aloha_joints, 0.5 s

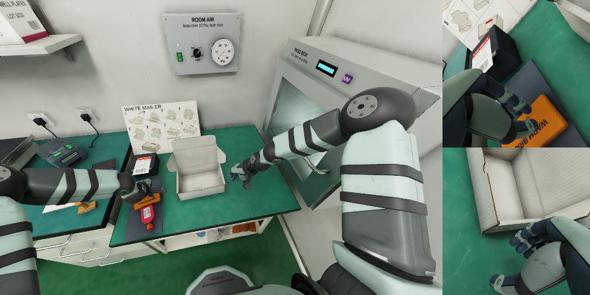R joints 131 21 18 116 8 3 -47, 469 -150 913, -13 -11 -99, 78 60 -17, 44, tips 13 11 104, 17 68 105, 3 68 105, -11 69 102. L joints 113 32 31 110 37 33 -7, 515 249 853, 0 0 -100, -97 -25 0, 11, tips 13 -21 105, 17 -40 105, 4 -49 106, -10 -49 102. Torso joints 757. Base. Camera 135 -13 1492, 69 -12 -72, -17 -99 0
[1.975, 0.566, 0.536, 1.920, 0.637, 0.568, -0.128, 0.13, 0.013, -0.021, 0.105, 0.017, -0.040, 0.105, 0.004, -0.049, 0.106, -0.010, -0.049, 0.102, 2.280, 0.360, 0.319, 2.025, 0.141, 0.059, -0.818, 0.54, 0.013, 0.011, 0.104, 0.017, 0.068, 0.105, 0.003, 0.068, 0.105, -0.011, 0.069, 0.102, 0.757, 0.000, 0.000, 0.000]

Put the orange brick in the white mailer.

[1.975, 0.565, 0.536, 1.920, 0.637, 0.568, -0.127, 0.07, 0.012, -0.025, 0.106, 0.018, -0.050, 0.108, 0.003, -0.046, 0.107, -0.010, -0.043, 0.102, 2.281, 0.360, 0.319, 2.025, 0.141, 0.060, -0.819, 0.55, 0.013, 0.011, 0.105, 0.017, 0.068, 0.105, 0.003, 0.068, 0.105, -0.011, 0.069, 0.102, 0.757, 0.000, 0.000, 0.000]
